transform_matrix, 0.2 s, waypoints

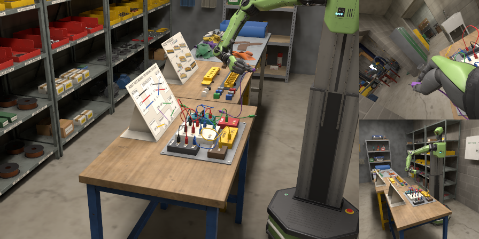R 200 -391 1088, -6 96 -28, 100 6 -1, 1, tips 17 35 125, 16 57 126, 7 45 63, -10 43 56. Base. Camera 2150 201 1676, -82 -41 -40, -46 89 1
matrix: -0.009 0.998 -0.060 0.200 0.277 0.060 0.959 -0.391 0.961 -0.008 -0.277 1.088; gripper: 0.001; thumb: 0.017 0.035 0.125; index: 0.016 0.057 0.126; middle: 0.007 0.045 0.063; ring: -0.010 0.043 0.056
base: 0.000 0.000 0.000

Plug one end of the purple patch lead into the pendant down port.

matrix: -0.084 0.996 0.021 0.216 0.382 0.012 0.924 -0.385 0.920 0.086 -0.381 1.068; gripper: 0.000; thumb: 0.018 0.061 0.115; index: 0.021 0.032 0.115; middle: 0.006 0.045 0.062; ring: -0.010 0.042 0.056
